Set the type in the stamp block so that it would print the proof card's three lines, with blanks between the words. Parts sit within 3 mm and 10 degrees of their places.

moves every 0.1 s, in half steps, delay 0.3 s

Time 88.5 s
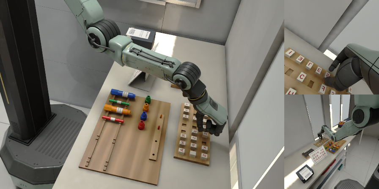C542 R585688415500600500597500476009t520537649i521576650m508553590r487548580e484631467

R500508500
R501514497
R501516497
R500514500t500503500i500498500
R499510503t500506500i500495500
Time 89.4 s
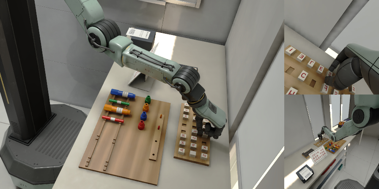C542 R585692415500600500597500476006t520539649i521575651m508553590r487548580e484631467

Rt501514496i502488496
Rm500500496r500500496
R501496502m500500496r500500497
R500482500m500500496r500500497
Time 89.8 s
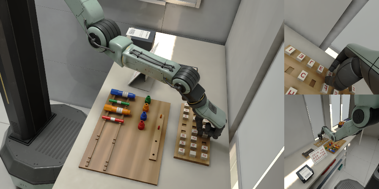C542 R585692415500600500597500476004t519539648i521573650m508552587r487548577e484631467

R500466500m500500496r500501497
R500454504
R500450518m500500496r500501497
R501462555
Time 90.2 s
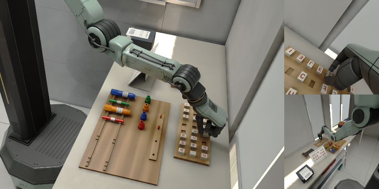C542 R585689415500600500597500476004t519540648i521573650m508552582r487548573e484631467

R501480592t502513496m500500497r500501497
R504494617
R504498626m500501498r500501498
R504500626502498499500
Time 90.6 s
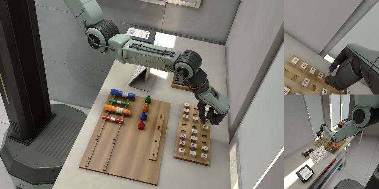C542 R585680426500600500597499476004t519540648i521573650m508552578r487550569e483636473

R503502624
R503502624
R504500626
R504500626
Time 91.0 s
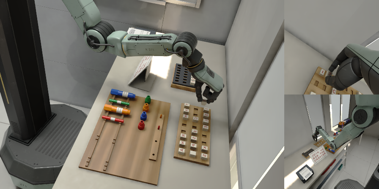C542 R586679454501600500597499476004t519540648i521573650m508553576r487551567e478645488

R503500624500500500500
R503500624
R503500624
R504500622
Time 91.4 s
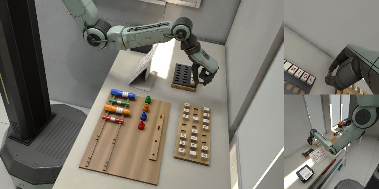C542 R587679478501600500597499476004t519540648i521573650m508553576r487551567e476648497

R504502611502500499500
R502508583
R502514550
R501512522
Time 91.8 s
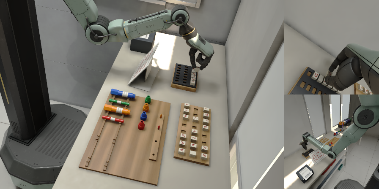C542 R588679505501600499597498476004t519540648i521573650m508553576r487551567e475650508

R501504506
hold
hold
hold
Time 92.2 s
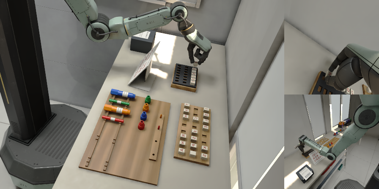C542 R588682515502600500597498476004t519540648i521573650m508553576r487551567e475650513

hold
R499500498
hold
R499500498
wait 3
R500510500
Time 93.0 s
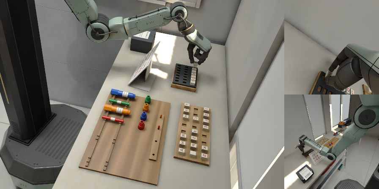C542 R588682515502600500597498476004t519540648i521573650m508553576r487551567e475650513

R501520502498502501500
R500522500
R500518500t503512497m500501500r500501500
R500516500
R500512500
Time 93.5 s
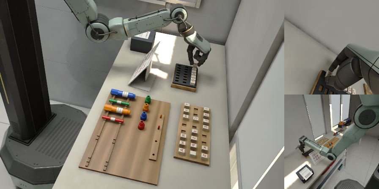C542 R588685515501600499597499475004t519540648i521573650m508553576r487551567e474651513

hold
hold
R502500499
R502492499
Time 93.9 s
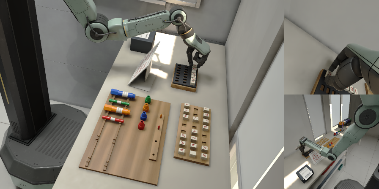C542 R588686515502600499597498475005t520539649i521573650m508554576r487552567e474651513

hold
R500500500
R497510499
R499514498
